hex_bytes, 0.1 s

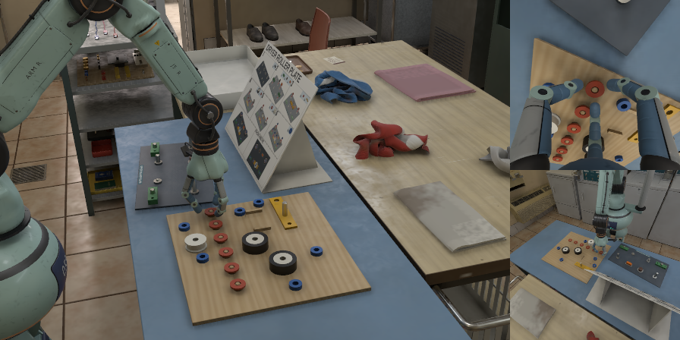R -139 790 1314, 0 100 1, 99 0 15, 42, tips 0 -29 147, 25 14 146, -25 14 146. Base. Camera 1685, -2 47 88, 100 4 0

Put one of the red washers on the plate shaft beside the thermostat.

801800814800800800B45800800800800800800800800800800800800
